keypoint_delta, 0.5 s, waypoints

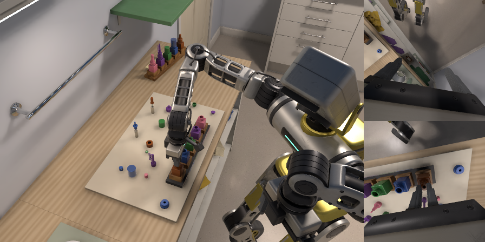R -3 918 713, 0 100 0, -32 0 -95, 13. L 216 633 308, 0 100 0, 35 0 -94, 110. Base. Camera 1837, 1 70 71, 100 -1 0

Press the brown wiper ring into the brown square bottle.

R500512500498500497501501505 B500500500
